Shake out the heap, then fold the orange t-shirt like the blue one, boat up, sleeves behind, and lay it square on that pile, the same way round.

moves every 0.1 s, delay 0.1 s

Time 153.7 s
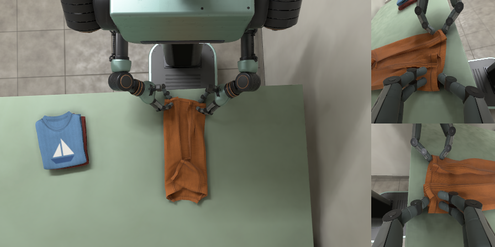C586 R483799293569570481496477403015t500485643i512516644m488517645e444738380 L516799289433569474504538592022t500519644i512479646m488479646e553739381

Rt500496502i500503502 Lt500504502i500501500m500501500
Rt500496502i500503501m500502501 Lt500504502
Rt500499500i500500501m500500501 Lt500499500i500503499m500504499
Rt500503499i500497499m500498499 Lt500490497i500510497m500510497
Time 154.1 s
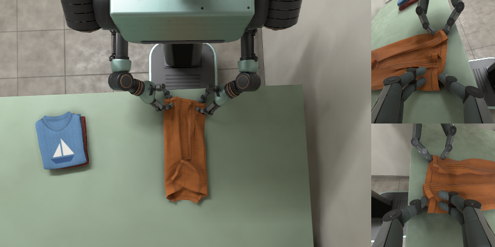C586 R483799293569570481496477403020t500481645i512518646m488518646e444737380 L517799289433569474504539592023t500519644i512479647m488479647e553739381

Rt500506498i500495498m500495498 Lt500483494i500515495m500515495
Ri500496499m500496499 Lt500485494
Rt500503500 Lt500495499i500505499m500505499
Rt500506499i500495499m500494499 Lt500505504i500497503m500498502
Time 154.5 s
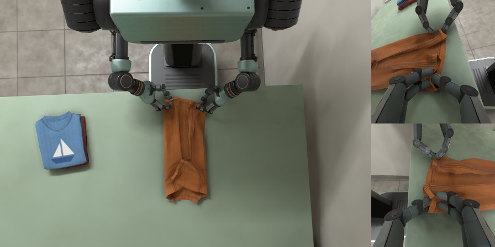C586 R483799293569570481496477403012t500486643i512514645m488516645e444738380 L516799289433569474504538592000t500505640i512492642m488491643e553739381

Rt500509496i500492497m500490497 Lt500508504i500495503m500496502
Rt500515493i500487495m500485495 Lt500505503i500497502m500498502
Rt500511495i500490497
Rt500513494i500489496m500486495 Lt500498500i500502500m500502500
